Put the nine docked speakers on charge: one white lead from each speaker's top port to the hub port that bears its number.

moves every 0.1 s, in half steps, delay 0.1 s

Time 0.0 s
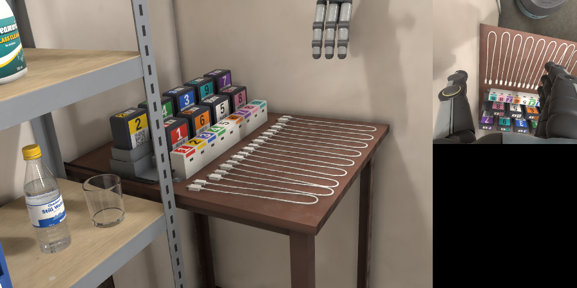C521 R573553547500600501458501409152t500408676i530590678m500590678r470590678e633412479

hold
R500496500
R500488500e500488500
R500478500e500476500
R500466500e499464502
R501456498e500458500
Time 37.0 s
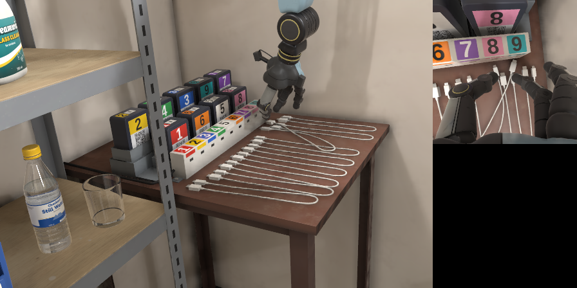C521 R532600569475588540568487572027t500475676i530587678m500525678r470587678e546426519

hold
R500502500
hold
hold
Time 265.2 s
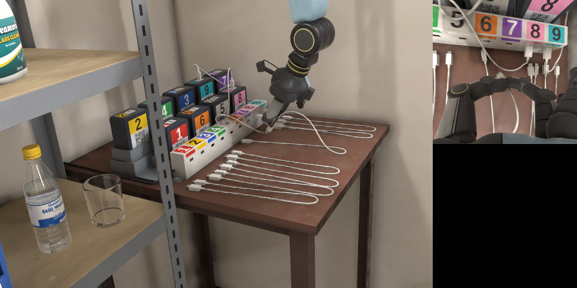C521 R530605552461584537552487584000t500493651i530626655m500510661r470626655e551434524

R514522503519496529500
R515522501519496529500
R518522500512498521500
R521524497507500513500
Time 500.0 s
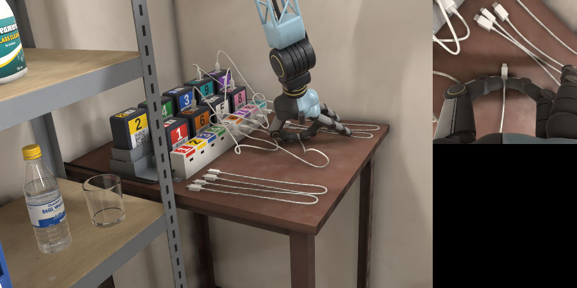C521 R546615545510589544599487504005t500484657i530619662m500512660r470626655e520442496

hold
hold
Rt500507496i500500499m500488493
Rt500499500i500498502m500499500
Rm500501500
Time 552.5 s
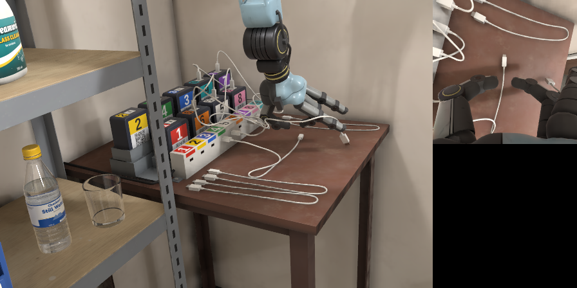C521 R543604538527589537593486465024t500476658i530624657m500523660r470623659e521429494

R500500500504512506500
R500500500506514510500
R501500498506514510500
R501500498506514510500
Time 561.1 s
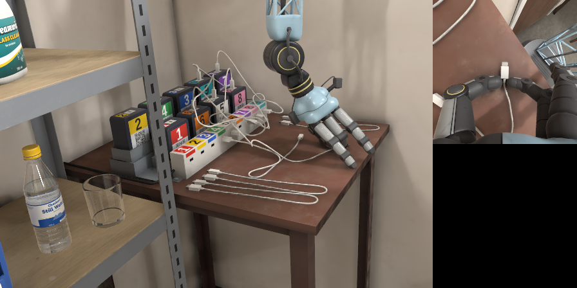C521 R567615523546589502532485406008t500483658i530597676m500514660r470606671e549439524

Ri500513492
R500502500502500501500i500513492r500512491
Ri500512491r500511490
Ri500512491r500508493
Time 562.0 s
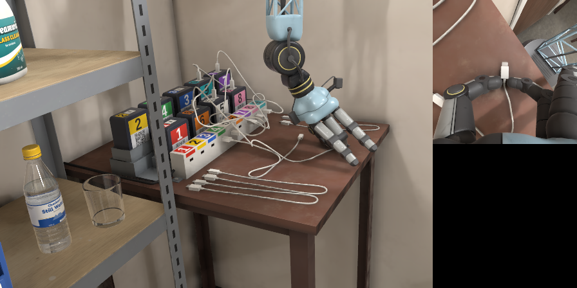C521 R567615523546589502532486406008t500483658i530617664m500514661r470625656e548439524

R499482502
R496472503500492500500
R496468503500482500500
R493470505500472500500
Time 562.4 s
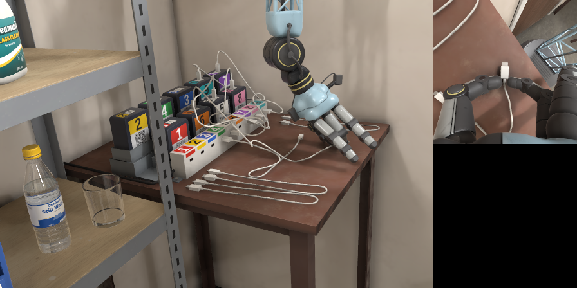C521 R567611524546589504535486407008t500483658i530617664m500514660r470625656e548434522

R493474505500466500500
R492476507500462500500
R492476507500462500500
R491478509500462500500
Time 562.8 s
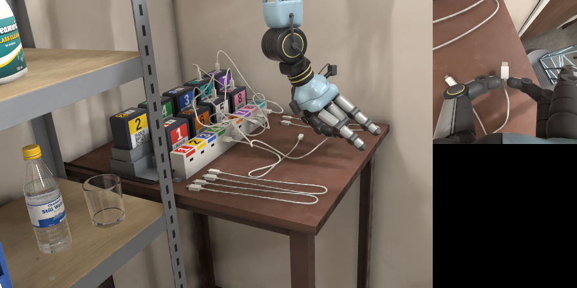C521 R565606525543589514556486418008t500483658i530617664m500514660r470625656e540429515

R491478509499462502500
R493478510499460502500
R493478510499462502500
R489478508496462503500
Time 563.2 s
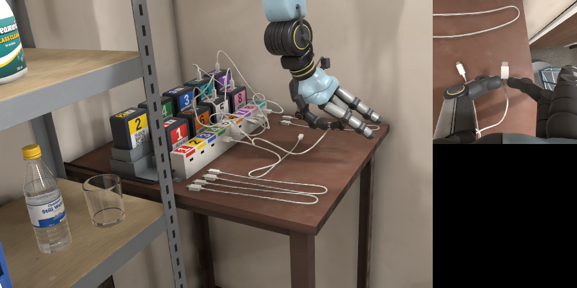C521 R564602527538590524574486434008t500483658i530617664m500514660r470625656e535425509

R487480509496462503500
R488480510494462504500
R486482511494462504500
R484482510492464503500
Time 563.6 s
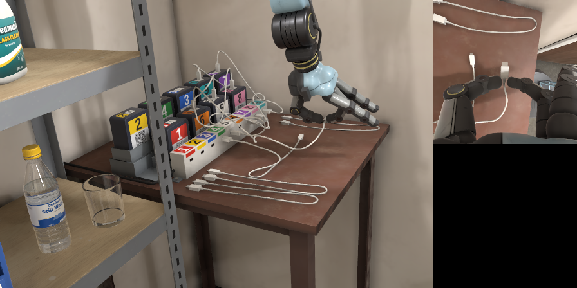C521 R561597529528591530590486460008t500483658i530617664m500514660r470625656e536419507

R482484509492464503500
R480486508494462504500
R481488506494462504500
R480490508496462503500
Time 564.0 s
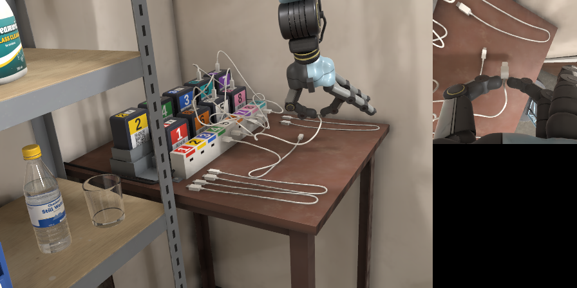C521 R557594531518593532598486486008t500483658i530617664m500514660r470625656e541414510

R477490506497462501500
R476492504497462501500
R477492506495462502500
R479492507493462501500
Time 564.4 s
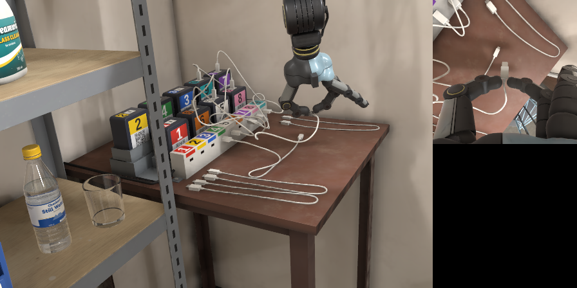C521 R552593532510594533599486509008t500483658i530617664m500514660r470625656e543413511

R479492507491462500500
R475492505492462498500
R477492506492464498500
R476492508490464497500
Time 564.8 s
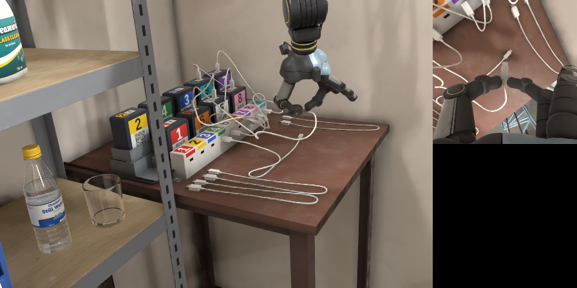C521 R547591534501596529591487539008t500483658i530617664m500514660r470625656e547409512

R478492509491464496500
R476492508491462496500
R476492504490462493500
R477492506490464493500
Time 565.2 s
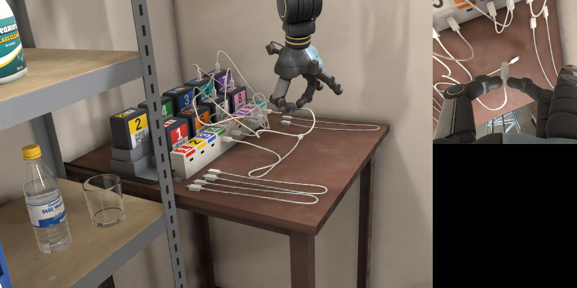C521 R542590535498597523577487562008t500483658i530617664m500514660r470625656e546407511

R477492506492466494500
R485496504495478497500
hold
hold
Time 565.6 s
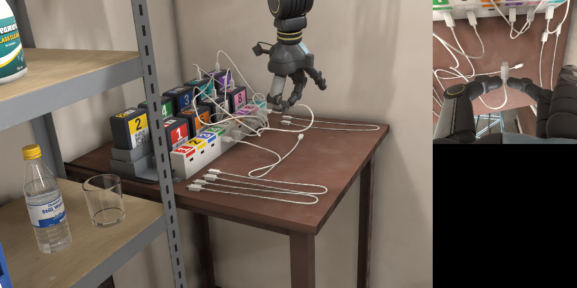C521 R538588536497598518563488576008t500483658i530617664m500514660r470625656e545406509

hold
hold
R475504510495496493500
R447508521487492485500
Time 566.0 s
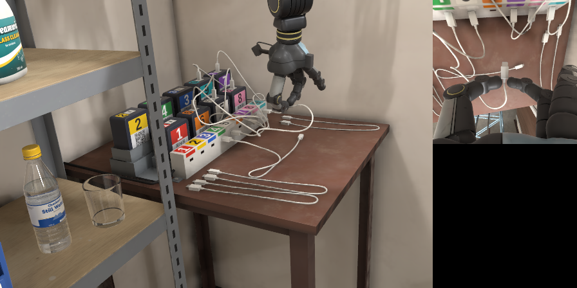C521 R538589536498599517563488577008t500483658i530617664m500514660r470625656e544407508

R413518530482490478500e398548427
R402526536479488474500
R410536538483488476500
R425540534487490482500
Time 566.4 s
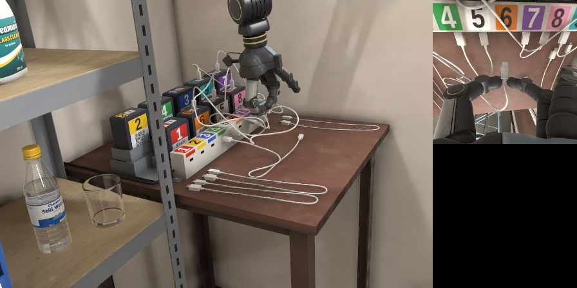C521 R520594543513599504555490583008t500483658i530617664m500514660r470626656e525420496

R445530526492494489500
R460512522
R473496518502500505500
R479490514502500510500
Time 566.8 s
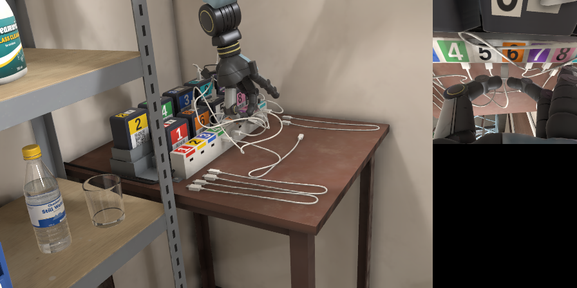C521 R511597547518598500552490585008t500483658i530617664m500514660r470626656e521429494

R483488512503500513500
R485490513504498515500
R487494507506498514500
R490498506505500512500
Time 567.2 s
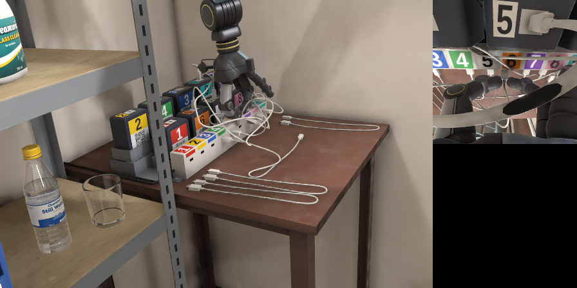C521 R508596549509600503552493585008t500483658i530617664m500514660r470625656e524426498

hold
R497500501501500503500
R508496497503500504500
R516492495508498506500
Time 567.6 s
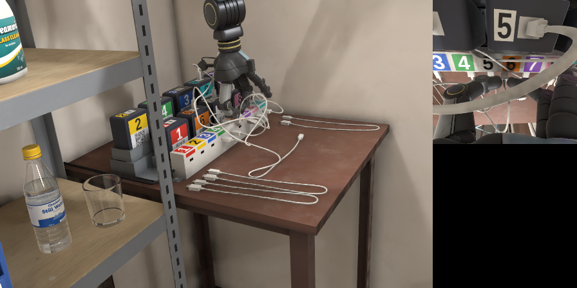C521 R507595550505600505552493585008t500483658i530617664m500514660r470625656e527423500

R521490493517498511500
R518494491525496517500
R513494491530496521500
R515496492531496522500
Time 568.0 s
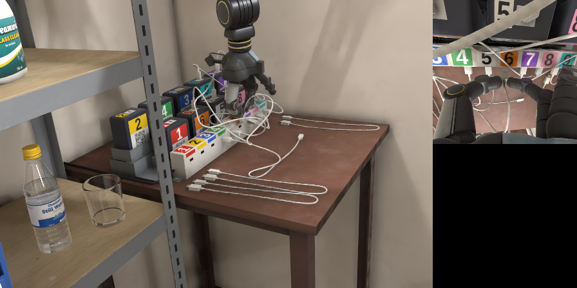C521 R510594548494598520551486585008t500483658i530617664m500514660r470626656e531417501

R516494495530496521500
R514496494529494523500
R514494494527492527500
R516496495526492529500
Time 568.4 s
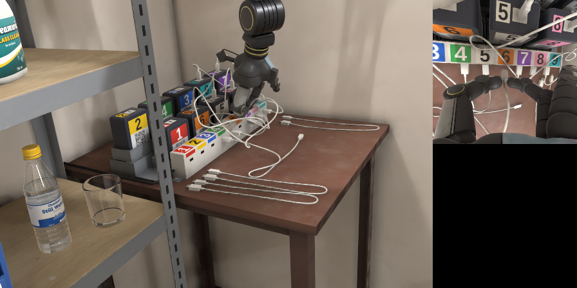C521 R513592548478590539551477583008t500483658i530617664m500514660r470626656e539416509

R515494496523492529500
R513496496522490531500e548540555
R513496496519490534500e554548558
R515500496516492535500e561558562
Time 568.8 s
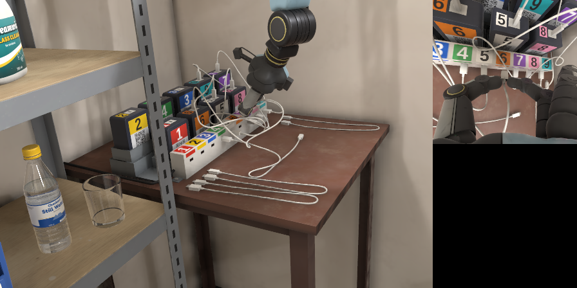C521 R515591547458576549551474582008t500483658i530617664m500514660r470625656e548423519

R516504499513492536500e568568565
R514510498513492538500e561582557
R510516498512492539500e560588554
R505518498510492538500
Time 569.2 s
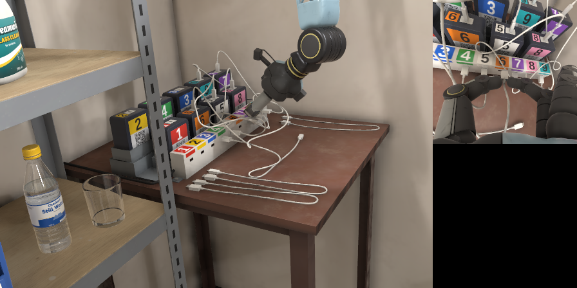C521 R517592547439559553552480583008t500483658i530617664m500514660r470626656e560437530

R504518500507494539500
R504520500505494540500
R504520500505494540500
R504522500504496538500
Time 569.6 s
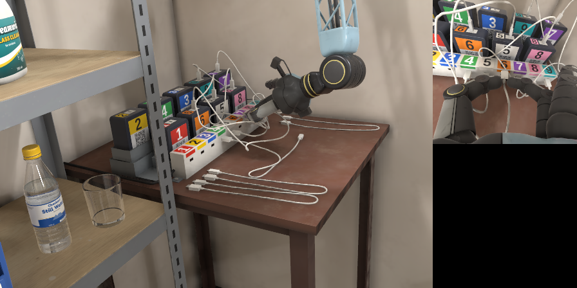C521 R517594547426542552553489584008t500483658i530617664m500514660r470626656e568451536

R503534499503496526500
R500544500502498514500
R499542502
R500534500501500503500
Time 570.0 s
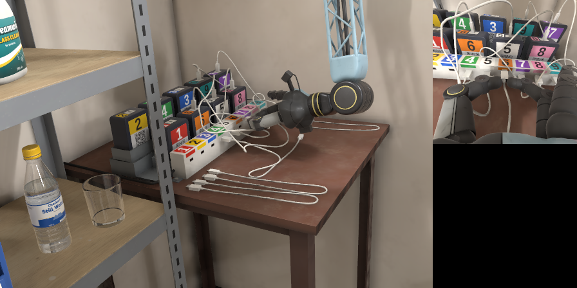C521 R517600547419529552553496585008t500483658i530617664m500514660r470626656e575467539

R500518500
hold
hold
hold
hold
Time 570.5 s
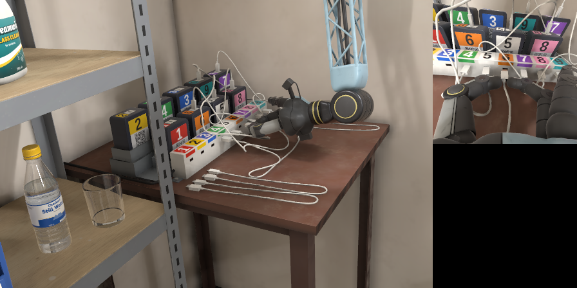C521 R518604547419528551553496585008t500483658i530617664m500514660r470626656e576472539

R496504503
R496510504501502503500
R495512506502502505500
R496510504502502505500
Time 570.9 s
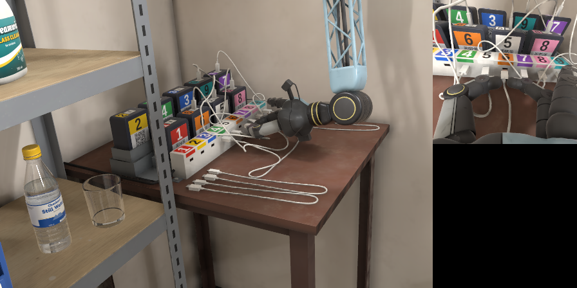C521 R517605547419527552553496585008t500483658i530617664m500514660r470626656e576474538

hold
hold
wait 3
R499498502
R496498503
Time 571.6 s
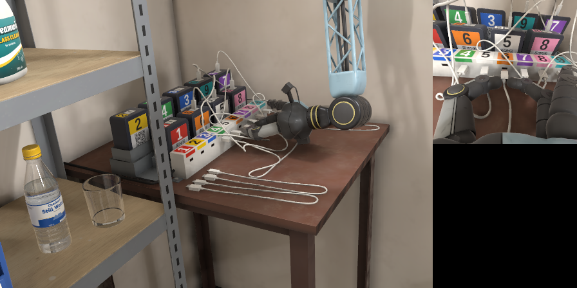C521 R516606548419525553554497584008t500483658i530617664m500514660r470626656e576476538

hold
R496500503
R496500503
R494500504
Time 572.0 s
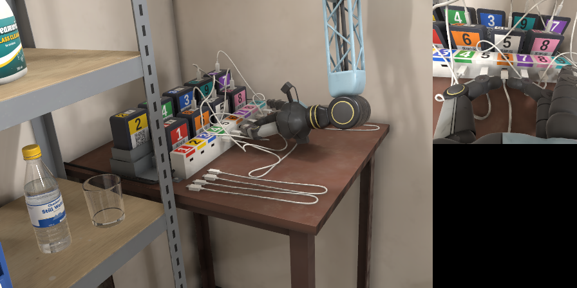C521 R516606548419525553554497584008t500483658i530617664m500514660r470626656e576476538

R494500504
R494500504
R493500505
R490500506
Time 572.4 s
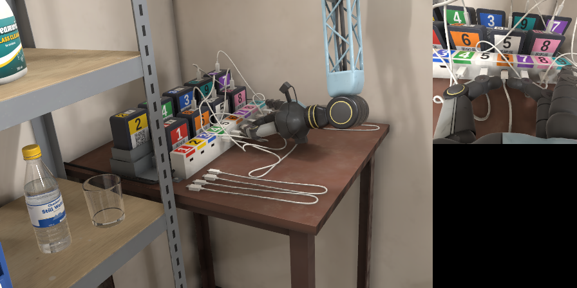C521 R515606549419525552553497584008t500483658i530617664m500514660r470626656e576476538

R490500506
R487500507
hold
hold
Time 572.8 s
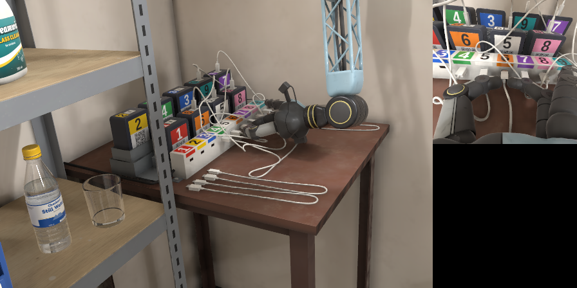C521 R514606549419525552553497585008t500483658i530617664m500514660r470626656e576476538

hold
hold
R488500510
R486500511501500503500
R483500512
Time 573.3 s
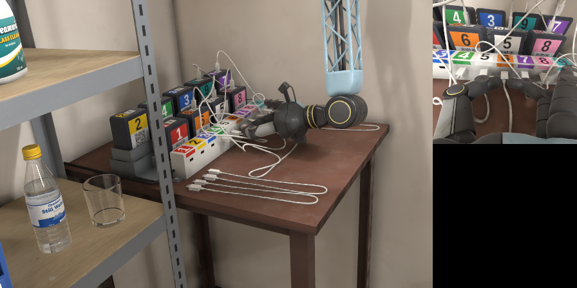C521 R514605550418525552553497585008t500482658i530617664m500514660r470626656e576476538

R484502510502502501500
R481502511502502501500
R480502513
R480500513i500505496m500481489r500500501
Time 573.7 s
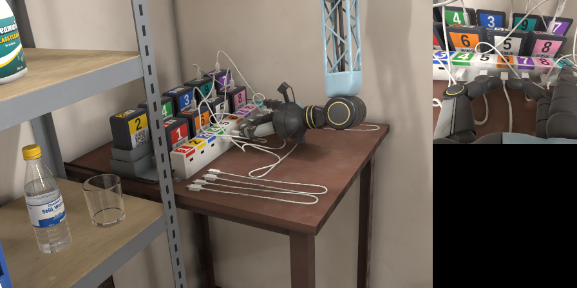C521 R514606550418524552553497585009t500482658i530617664m500514659r470626656e576477538

R480500513502502501500
hold
Ri500505496m500480489
Rt500512493i500504496
